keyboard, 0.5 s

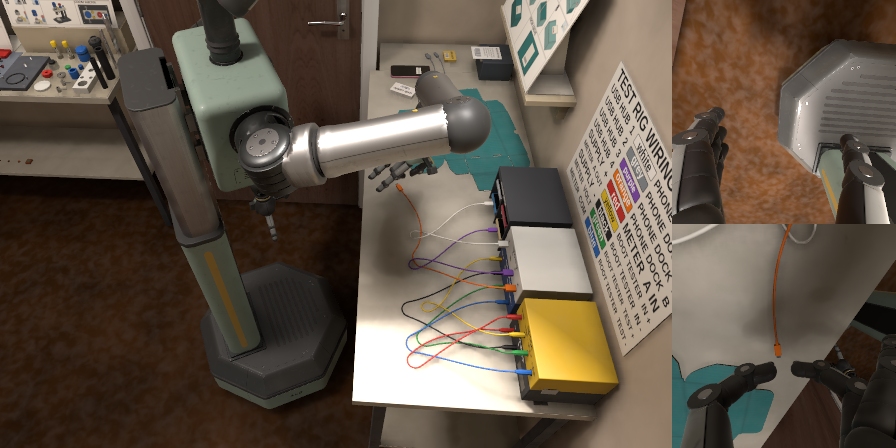R 174 985 938, -15 99 5, -90 -12 -42, 14, tips 0 -17 129, 23 102 129, 0 15 131, -23 102 129. L -287 1421 1128, 0 100 0, 36 0 -93, 126, tips 0 76 145, 23 -74 147, 0 -74 147, -23 -74 147. Base. Camera 1891, -2 79 62, 100 2 0

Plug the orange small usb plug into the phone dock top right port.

R> a4 f60 w11 i1 q1
